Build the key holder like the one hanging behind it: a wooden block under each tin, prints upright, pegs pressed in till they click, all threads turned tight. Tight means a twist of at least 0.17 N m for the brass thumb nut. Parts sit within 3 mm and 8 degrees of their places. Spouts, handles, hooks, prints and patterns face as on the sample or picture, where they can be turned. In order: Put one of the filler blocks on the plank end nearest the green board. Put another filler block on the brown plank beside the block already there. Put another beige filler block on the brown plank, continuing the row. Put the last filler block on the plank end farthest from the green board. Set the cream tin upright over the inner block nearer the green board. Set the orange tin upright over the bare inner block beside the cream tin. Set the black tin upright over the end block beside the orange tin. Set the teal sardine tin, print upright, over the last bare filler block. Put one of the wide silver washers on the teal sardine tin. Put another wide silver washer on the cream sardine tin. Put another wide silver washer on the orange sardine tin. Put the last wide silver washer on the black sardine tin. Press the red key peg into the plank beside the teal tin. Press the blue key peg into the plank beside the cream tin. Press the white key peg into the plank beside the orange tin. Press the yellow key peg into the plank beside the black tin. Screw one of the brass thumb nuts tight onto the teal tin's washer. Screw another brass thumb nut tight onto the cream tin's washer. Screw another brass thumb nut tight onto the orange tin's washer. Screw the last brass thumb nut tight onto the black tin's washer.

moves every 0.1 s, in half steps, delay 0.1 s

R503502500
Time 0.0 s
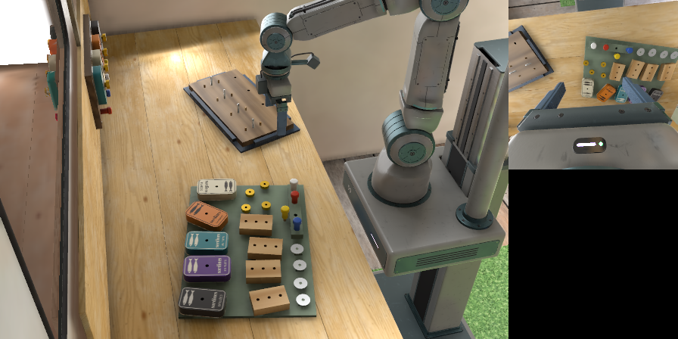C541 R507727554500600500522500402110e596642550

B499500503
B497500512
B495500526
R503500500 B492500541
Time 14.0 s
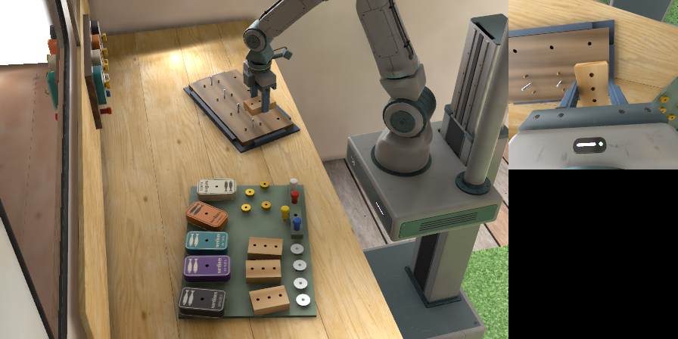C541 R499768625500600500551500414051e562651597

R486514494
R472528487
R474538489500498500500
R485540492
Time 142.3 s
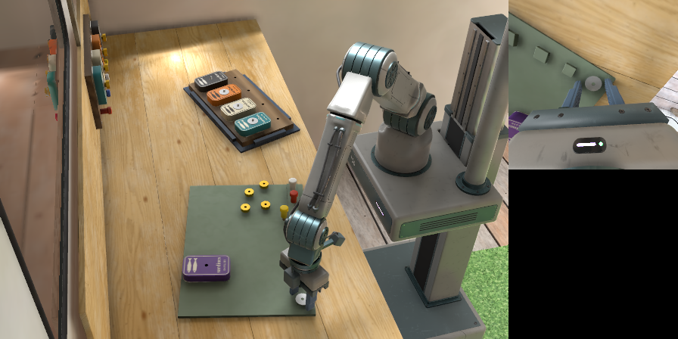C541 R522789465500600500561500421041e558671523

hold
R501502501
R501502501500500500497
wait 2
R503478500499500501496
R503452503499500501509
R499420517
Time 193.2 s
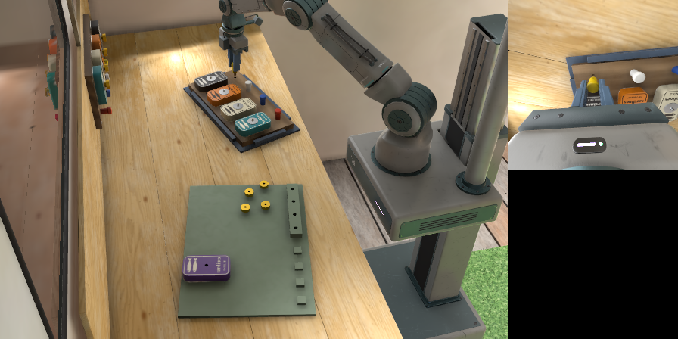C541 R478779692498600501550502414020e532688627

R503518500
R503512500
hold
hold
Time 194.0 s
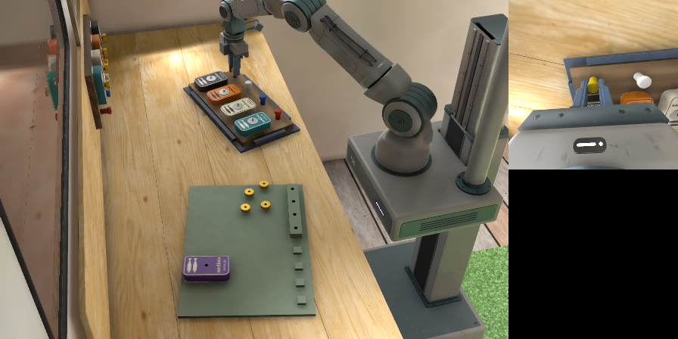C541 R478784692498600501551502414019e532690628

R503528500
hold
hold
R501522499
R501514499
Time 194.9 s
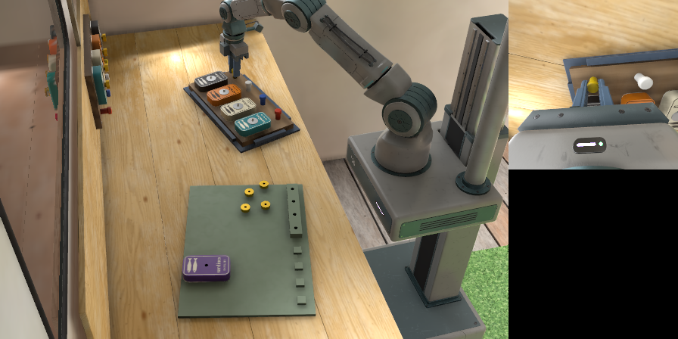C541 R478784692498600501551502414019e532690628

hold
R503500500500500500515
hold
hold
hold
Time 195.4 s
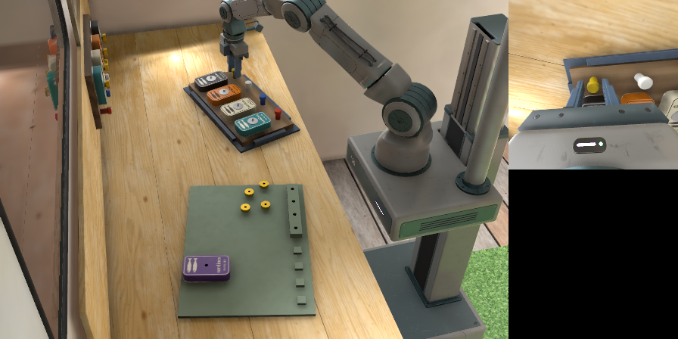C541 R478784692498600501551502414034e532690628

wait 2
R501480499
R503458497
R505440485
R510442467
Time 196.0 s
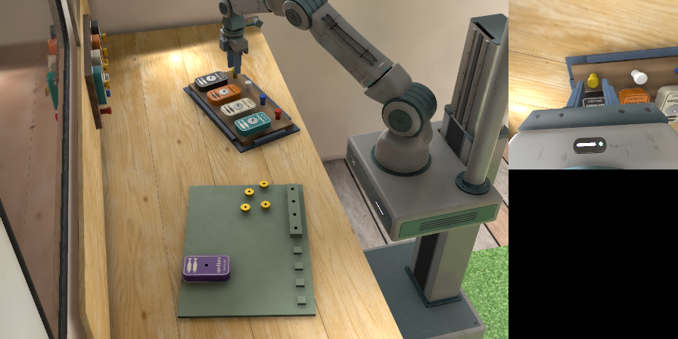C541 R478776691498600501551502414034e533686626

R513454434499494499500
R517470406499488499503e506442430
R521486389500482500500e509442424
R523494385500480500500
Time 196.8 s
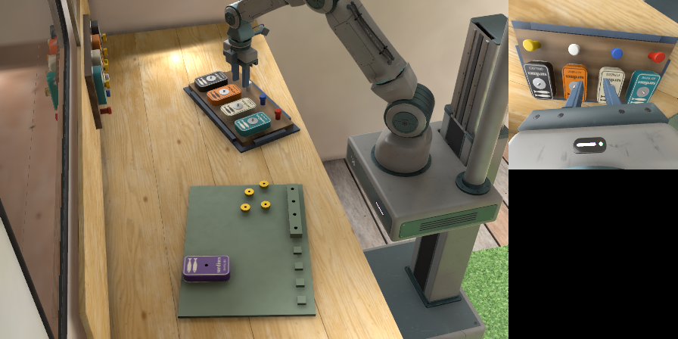C541 R485769651499600501568501427037e544662601

R521502386499474499500
R521502386499474499500
R521502386500476500500
R521500386500476500500
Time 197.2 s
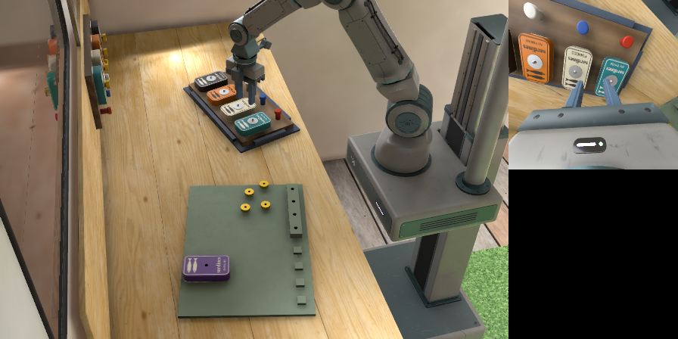C541 R489769628499600501580501440037e552655591

R521502386499476499500
R520502388499476499500
R521502389499476499500
R523500388500476500500e511492458
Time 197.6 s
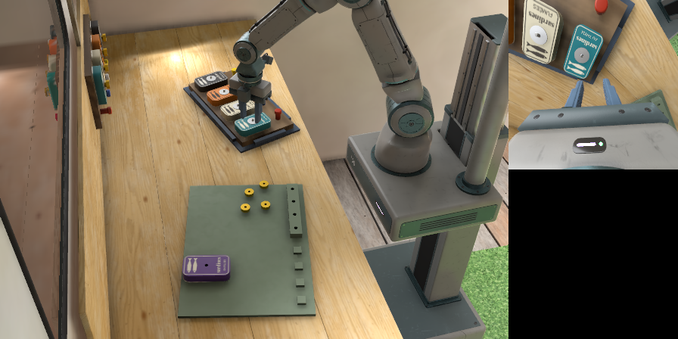C541 R493769604500600500589500455037e559651583

R521500386500476500500e508494458
R521502386500476500500e505498461
R521502389499478499500
R520504391497480500500
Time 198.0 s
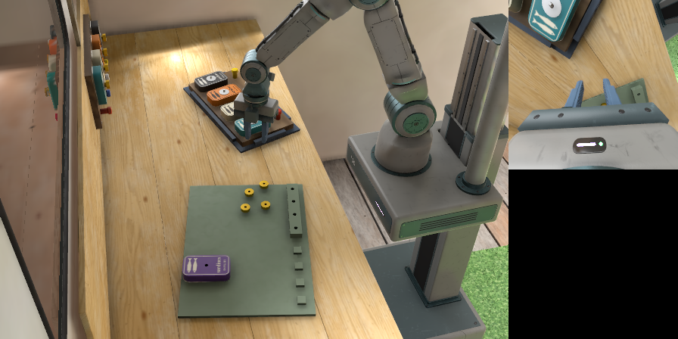C541 R497769581500600500596500470037e564648576

R518510398499484501500
R517520409500486500500
R513530437500490500500
R507532466
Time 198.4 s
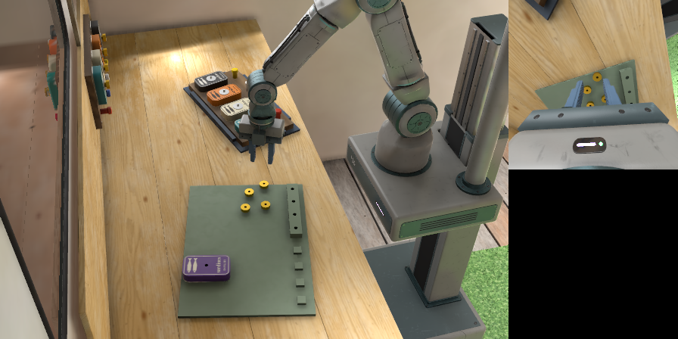C541 R500772563500600500598500480037e564649570

R505522487
hold
R503502500
hold
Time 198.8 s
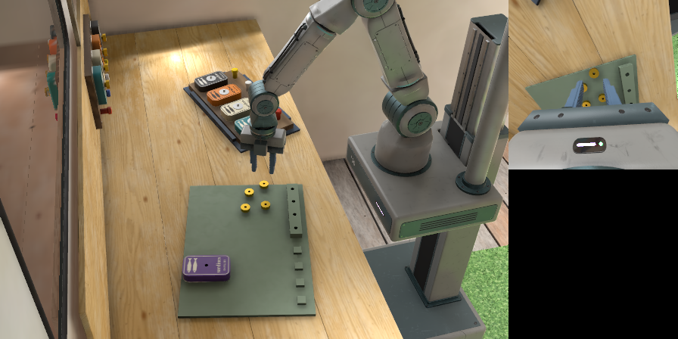C541 R501775561500600500598500481037e562649569

hold
hold
R503522500
R504544502
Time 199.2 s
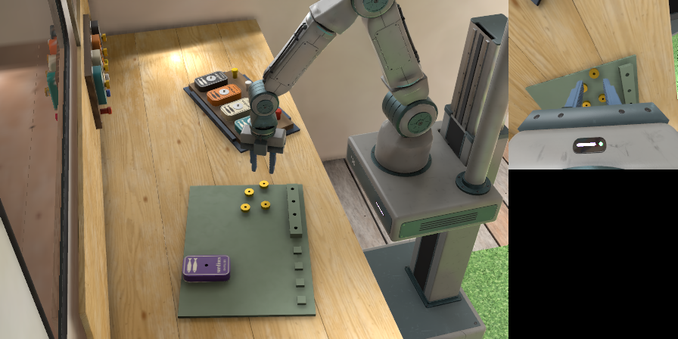C541 R501776561500600500598500481037e561650569

R504562502
R501564501
R501552501
R501536501
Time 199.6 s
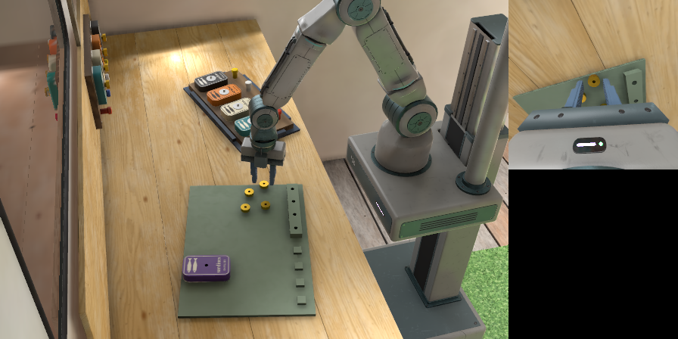C541 R501788561500600500598500480037e552655568

R504518502
R503508500
hold
R503500500500500500496
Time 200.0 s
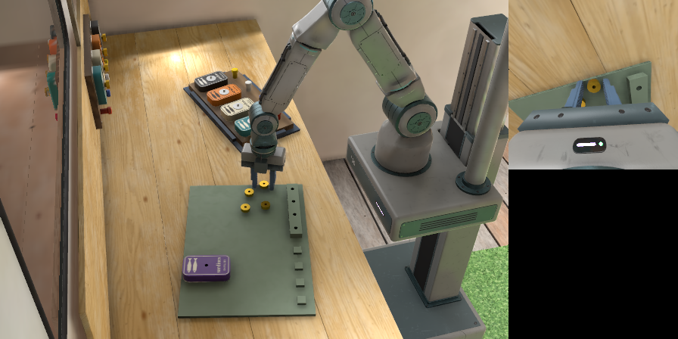C541 R501790561500600500598500481037e550656567

R503500500
R501500501500500500496
hold
R501502501500500500496
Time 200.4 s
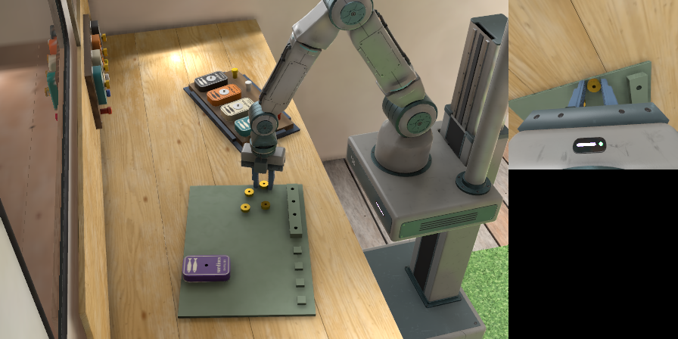C541 R501790561500600500598500480029e550656567

R503502500
R503502500500500500496
hold
R503500500500500500496
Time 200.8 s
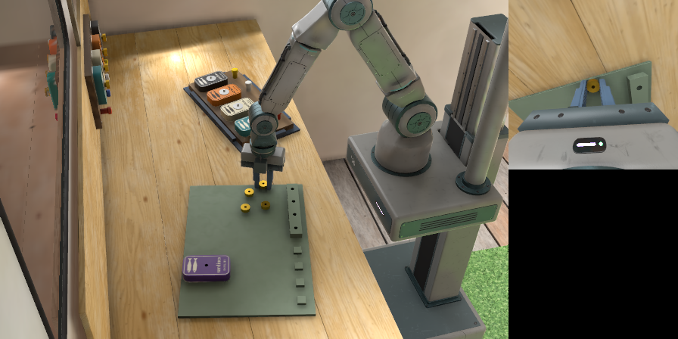C541 R501790561500600500598500480022e550656567

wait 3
R501480501499500501509
R503456503
R502426511500496500500
R500410524500490500500
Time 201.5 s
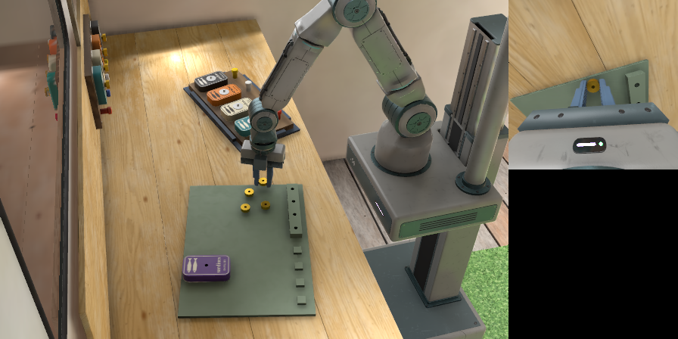C541 R501785562500600499598500481023e557652569

R497414551500478500500
R496432579500466500500
R492460602500454500500
R492480610500450500500
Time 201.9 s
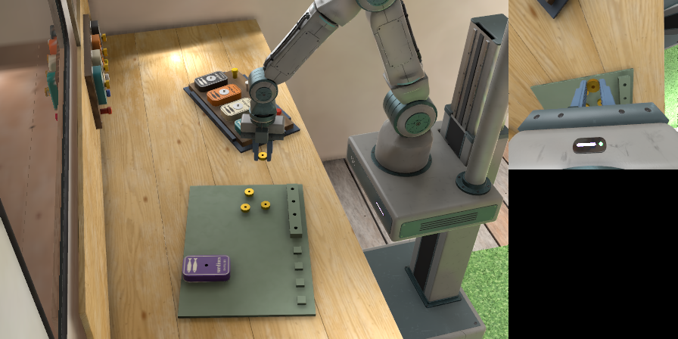C541 R500768573500600499600500499023e567647577

R492494613500446500500
R490498614501446501500
R490502614501446501500
R490502611501448501500e460518536
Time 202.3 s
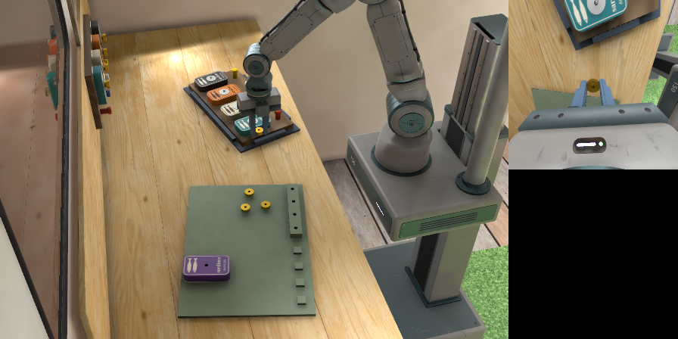C541 R497767596500600499593501536023e564648585

R493504606501454499500e458522538
R492506596500462500500e461522538
R496512573500474500500e464522535
R498516548
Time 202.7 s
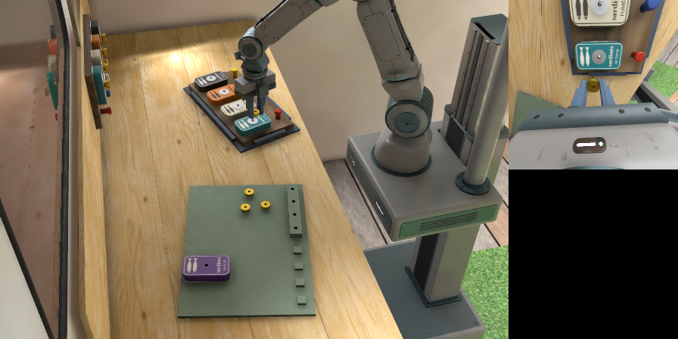C541 R495768617500600499579500562023e560651593

R499512523501496501500
hold
hold
hold
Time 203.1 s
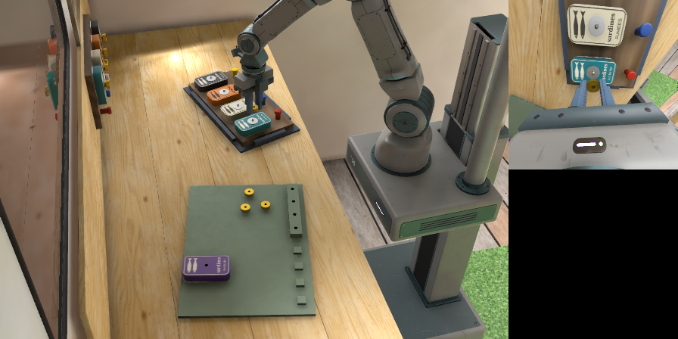C541 R495770621500600500577500564023e558652594

hold
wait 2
R500518506500500500506
R495536510
R495542510
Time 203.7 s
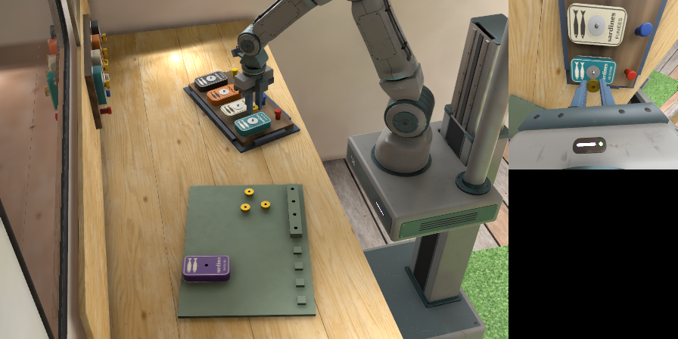C541 R494772622500600500577500564023e556653595

R498536504
R501526501
R503520500
hold
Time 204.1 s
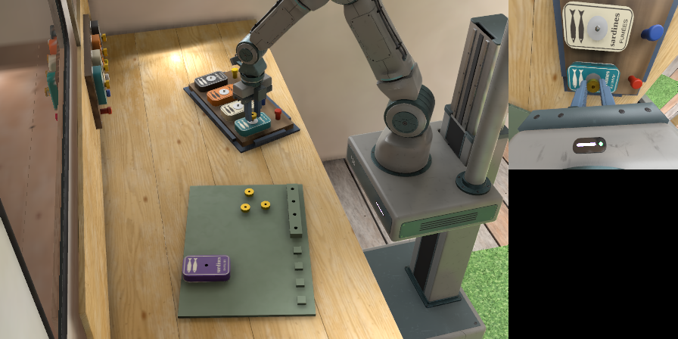C541 R493778623500600500577500564022e552656597

R503506500
hold
hold
R501502501500532500500
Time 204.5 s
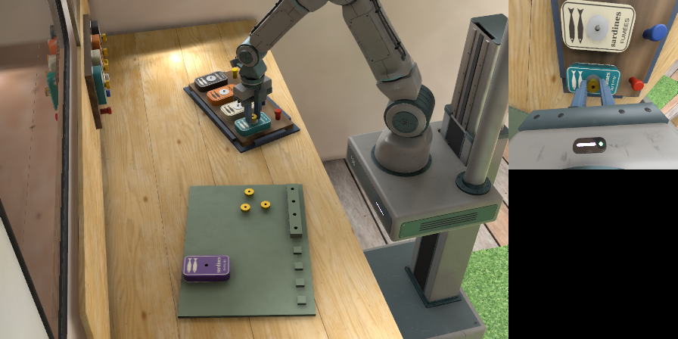C541 R494779623500600500577500564022e552656597

R501502501500566500500
R501502501500594500500
R501502499500608500500
R501502499500616500500e469512463
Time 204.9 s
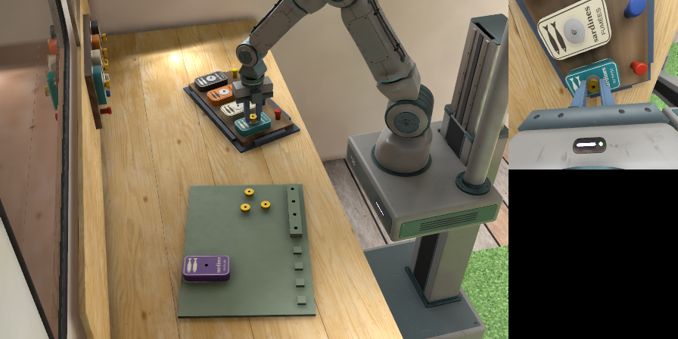C541 R493779623500600500599500511022e550656593

R503502500500618500500
R503502500500616500500
R503502500499616499500
R503502500499616499500
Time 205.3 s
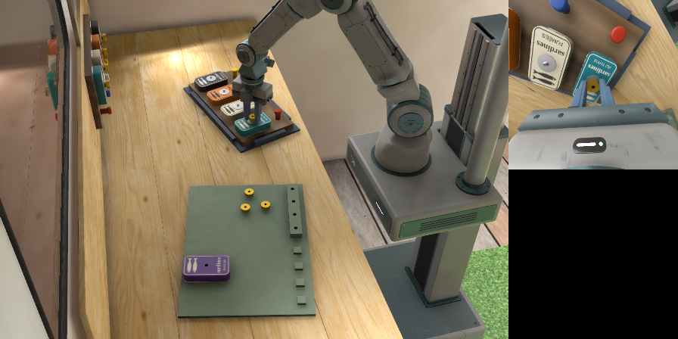C541 R493779623500600500575500434022e547657587

R503502497499618499500e467520460
R503502497499618499500
R503502497499618499500
R503502497499616499500
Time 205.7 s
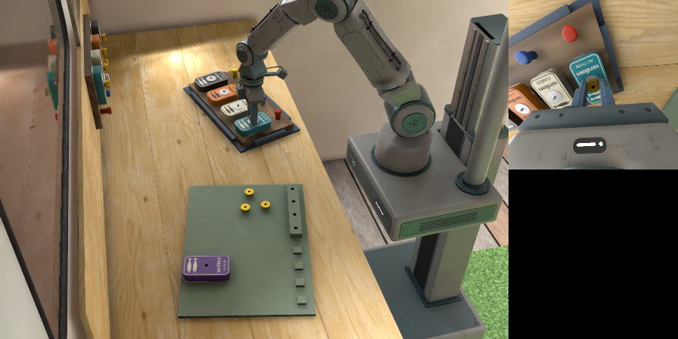C541 R493779623500600500502500400022e544659580

R503502497499616499500e464526457
R503502497497616500500
R503502497497618500500
R503502497497618500500e464534454
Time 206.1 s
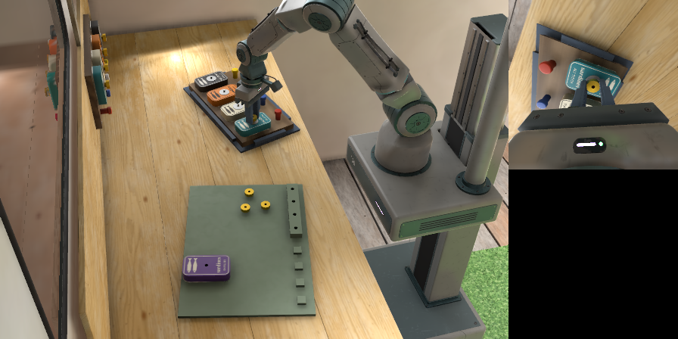C541 R493779623499600501428500430022e540662572

R502502496499616499500
R502502496499616499500
R502502496497616500500
R502502496497618500500
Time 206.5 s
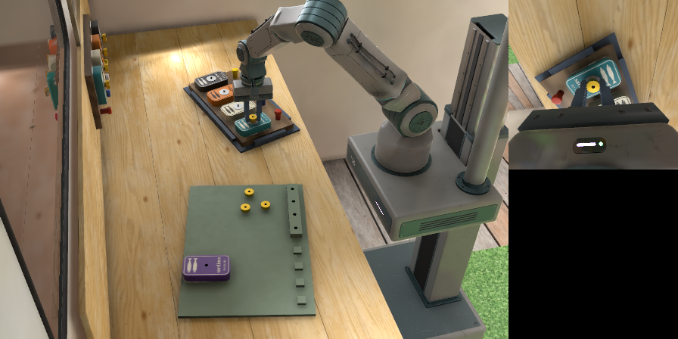C541 R494779623500600501400500505022e535667564

R500502494497618500500e463548456
R500502494499616499500
R500504494497616497500
R499504496499616499500
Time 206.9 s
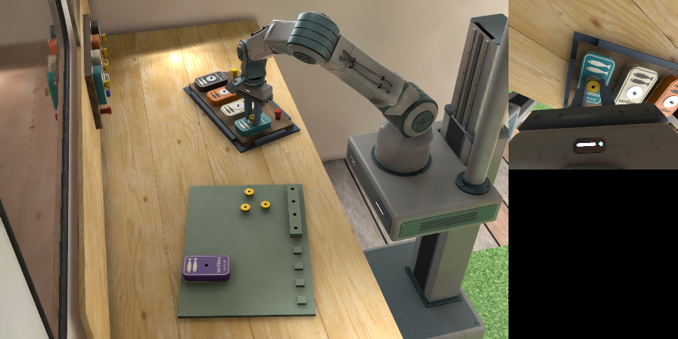C541 R494779623500600501436499577022e531674556

R499504496497614500500e466554463
R499504496497600500500
R499504496497578500500
R499504496499544499500
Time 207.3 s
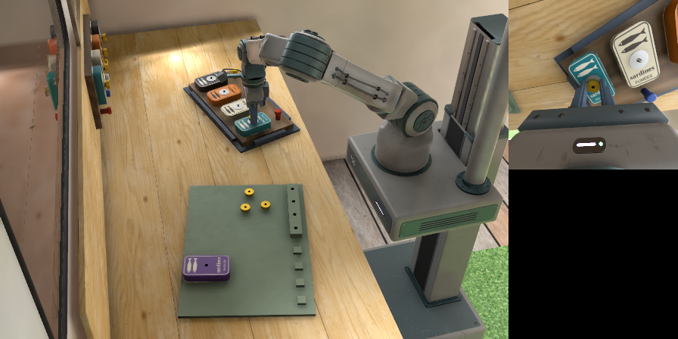C541 R494779623499600501501499600022e527681550

R499504496499516499512
hold
hold
hold
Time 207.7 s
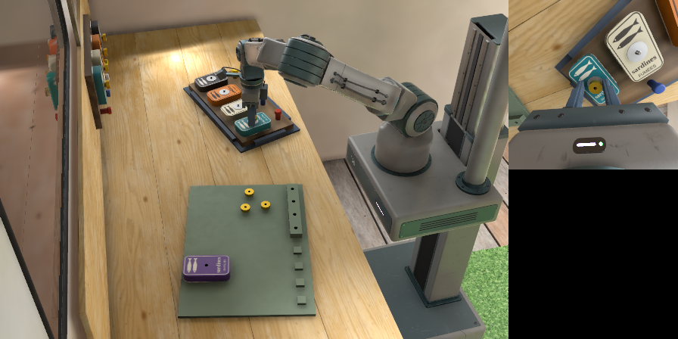C541 R493779622500600500508500600034e526682549

R504502502499494501500
R503500500499466501500
R503500503500434500500
R503500503501406501500e507484520
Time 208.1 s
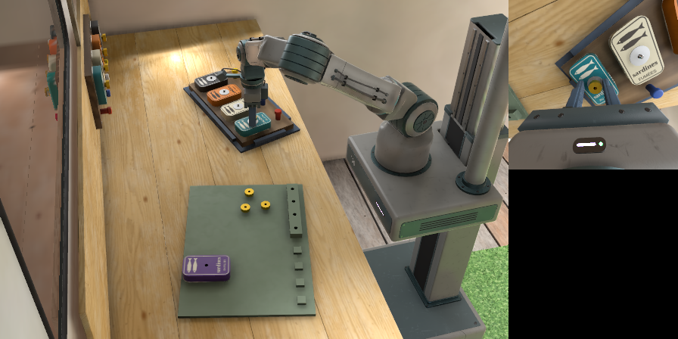C541 R493779623500600500486500599034e527679551

R503502500500390503500
R503500500500382503500
R501498501501380501500
R501500501501378501500e510478532
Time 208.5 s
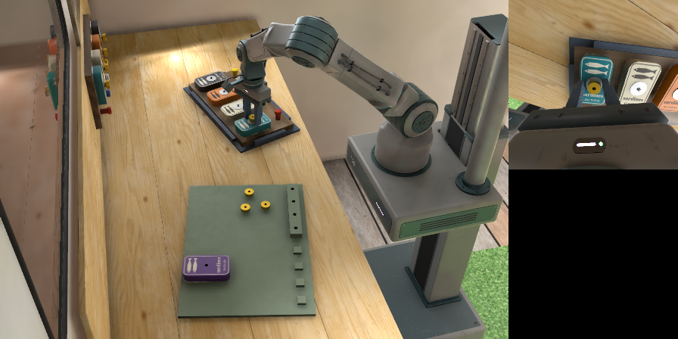C541 R494779623500600500419500559034e532672558

R503502500501378501500
R504502502500380503500
R503500503500380503500
R501498501500380500500
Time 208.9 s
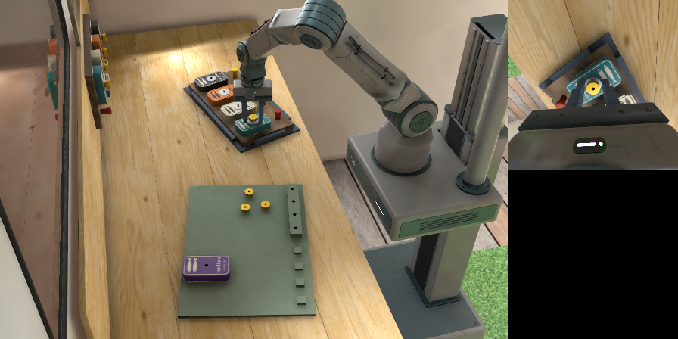C541 R494779623499600500403499477034e537665567

R500500500501380501500e508492530
R503500500501380501500
R504502502501380501500
R504500502500380500500
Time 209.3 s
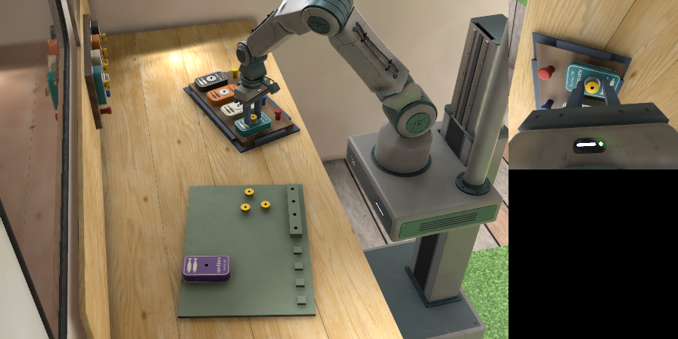C541 R494779623500600500453500412034e542661575

R501502501500380500500
R501500501500380500500
R503500500501380501500
R504500502500380503500e500500527
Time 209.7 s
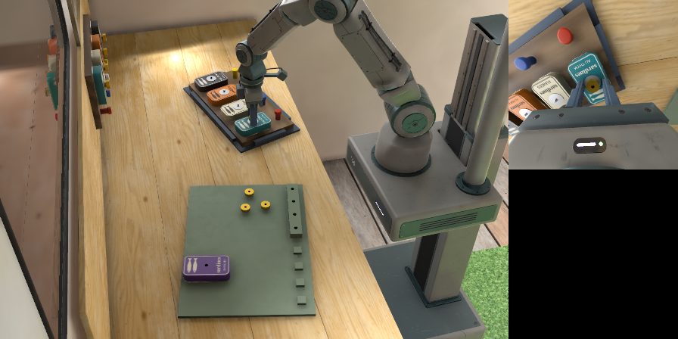C541 R493779623500600500535500406034e545658583

R504502502499380501500
R501502501500380500500
R501502501501384501500
R503500500501398501500
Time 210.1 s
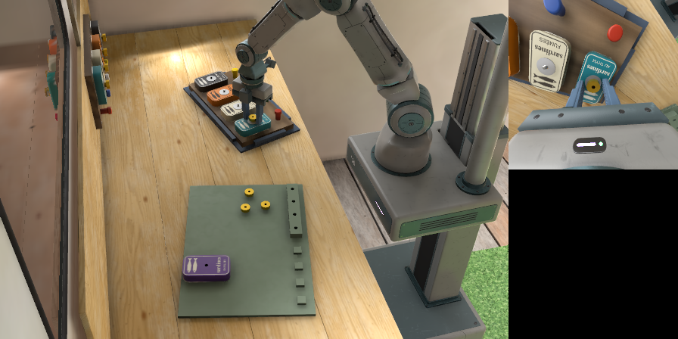C541 R493779623500600500593500464034e548657589

R503500500500420500500
R501500501500454500500
hold
hold
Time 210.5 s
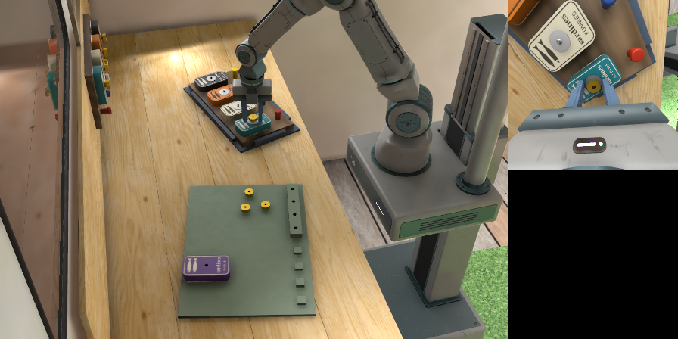C541 R493779623500600500600500501034e550656592

hold
R503502500500500500496
hold
R503502500500500500496
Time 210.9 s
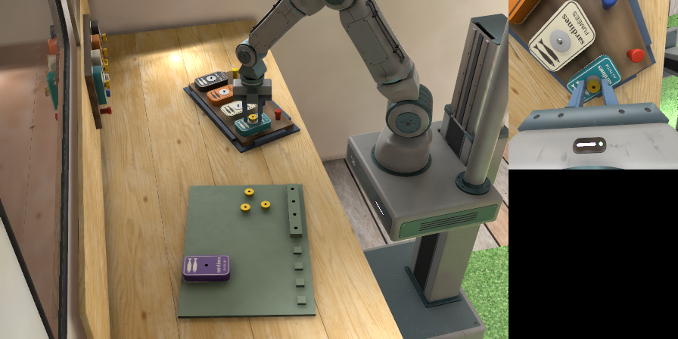C541 R493779623500600500600500501030e550656592

hold
R503502500500500500496
hold
R501500501500500500496
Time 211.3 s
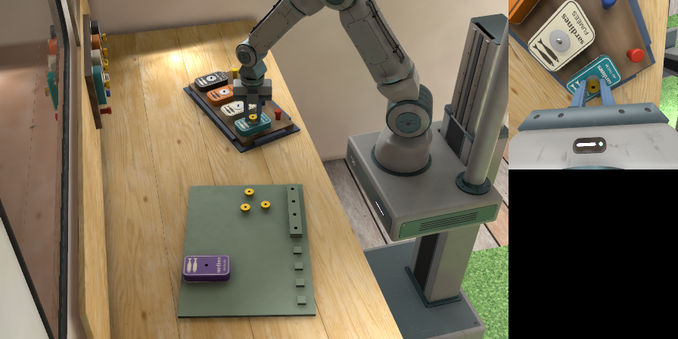C541 R494779623500600500600500501023e550656592

hold
R501500501500506500496
R501500501500534500500
R503500500500566500500
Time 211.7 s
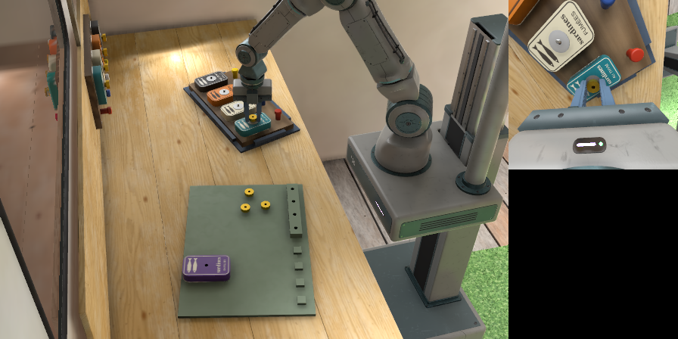C541 R494779623500600500600500492022e549656591

R501500499500596500500
R501502499500612500500e469516463
R501502499500618500500
R501502499500620500500
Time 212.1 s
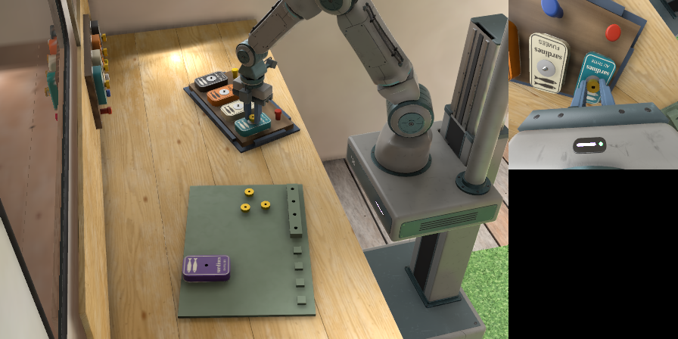C541 R494779623500600500568500427022e547657586

R501502499500620500500
R501502499499620499500e465522459
R501502499499620499500
R501502499499620499500
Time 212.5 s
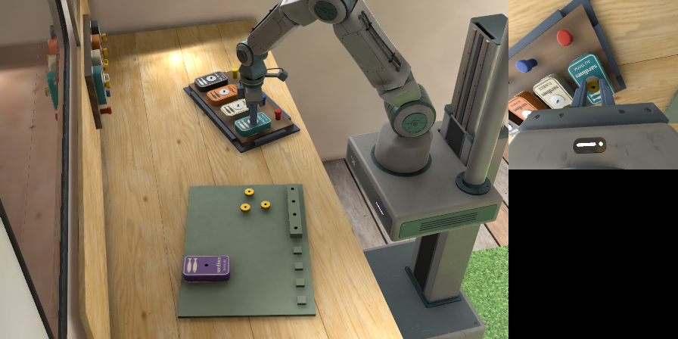C541 R494779623500600500490500400022e543660578

R501502499499620499500e465528456
R501502499499620499500
R500502497500620500500
R500502497500620500500e464534451
